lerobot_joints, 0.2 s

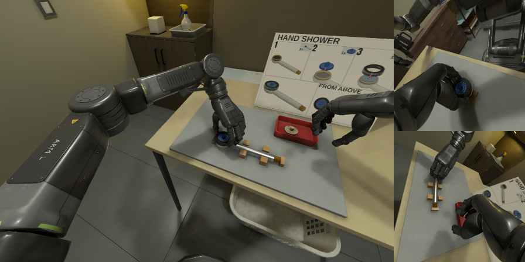R joints 93 62 -58 110 94 -78 2, 495 -229 137, 0 0 -100, 70 71 0, 30, tips 15 24 124, 20 69 125, 4 69 125, -13 69 121, -28 71 110. L joints 102 18 -89 64 128 -89 -85, 522 28 47, -1 -1 -100, 68 74 -1, 52, tips 18 -14 125, 20 -82 125, 3 -80 125, -12 -75 122, -28 -77 109. Torso joints 169. Base. Camera 172 20 430, 67 20 -71, 23 -97 -5
{"right_j1.pos": 93.0, "right_j2.pos": 62.0, "right_j3.pos": -58.5, "right_j4.pos": 109.9, "right_j5.pos": 93.7, "right_j6.pos": -77.6, "right_j7.pos": 2.3, "right_grip.pos": 32, "right_thumb_x.pos": 14.9, "right_thumb_y.pos": 24.0, "right_thumb_z.pos": 124.2, "right_index_x.pos": 20.5, "right_index_y.pos": 69.4, "right_index_z.pos": 125.0, "right_middle_x.pos": 4.3, "right_middle_y.pos": 69.4, "right_middle_z.pos": 125.3, "right_ring_x.pos": -12.6, "right_ring_y.pos": 69.4, "right_ring_z.pos": 121.3, "right_little_x.pos": -27.9, "right_little_y.pos": 71.3, "right_little_z.pos": 109.7, "left_j1.pos": 102.4, "left_j2.pos": 17.7, "left_j3.pos": -88.6, "left_j4.pos": 64.4, "left_j5.pos": 128.1, "left_j6.pos": -89.4, "left_j7.pos": -85.3, "left_grip.pos": 54, "left_thumb_x.pos": 17.6, "left_thumb_y.pos": -13.7, "left_thumb_z.pos": 124.6, "left_index_x.pos": 20.4, "left_index_y.pos": -81.6, "left_index_z.pos": 125.5, "left_middle_x.pos": 2.7, "left_middle_y.pos": -80.0, "left_middle_z.pos": 124.6, "left_ring_x.pos": -12.4, "left_ring_y.pos": -74.8, "left_ring_z.pos": 122.0, "left_little_x.pos": -27.9, "left_little_y.pos": -77.2, "left_little_z.pos": 109.2, "t1.pos": 169.4, "forward.pos": 0.0, "left.pos": 0.0, "turn_left.pos": 0.0}

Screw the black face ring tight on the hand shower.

{"right_j1.pos": 93.0, "right_j2.pos": 62.0, "right_j3.pos": -58.5, "right_j4.pos": 109.9, "right_j5.pos": 93.7, "right_j6.pos": -77.6, "right_j7.pos": 2.3, "right_grip.pos": 32, "right_thumb_x.pos": 15.1, "right_thumb_y.pos": 23.6, "right_thumb_z.pos": 124.1, "right_index_x.pos": 20.4, "right_index_y.pos": 70.2, "right_index_z.pos": 125.7, "right_middle_x.pos": 4.4, "right_middle_y.pos": 69.1, "right_middle_z.pos": 125.3, "right_ring_x.pos": -12.6, "right_ring_y.pos": 69.5, "right_ring_z.pos": 121.3, "right_little_x.pos": -27.9, "right_little_y.pos": 71.5, "right_little_z.pos": 109.7, "left_j1.pos": 102.3, "left_j2.pos": 16.5, "left_j3.pos": -88.6, "left_j4.pos": 62.9, "left_j5.pos": 127.9, "left_j6.pos": -91.7, "left_j7.pos": -87.7, "left_grip.pos": 39, "left_thumb_x.pos": 11.7, "left_thumb_y.pos": -40.7, "left_thumb_z.pos": 118.6, "left_index_x.pos": 21.0, "left_index_y.pos": -66.4, "left_index_z.pos": 123.4, "left_middle_x.pos": 4.4, "left_middle_y.pos": -71.1, "left_middle_z.pos": 122.9, "left_ring_x.pos": -12.4, "left_ring_y.pos": -75.3, "left_ring_z.pos": 122.0, "left_little_x.pos": -27.9, "left_little_y.pos": -77.9, "left_little_z.pos": 109.2, "t1.pos": 169.4, "forward.pos": -0.1, "left.pos": 0.0, "turn_left.pos": 0.0}
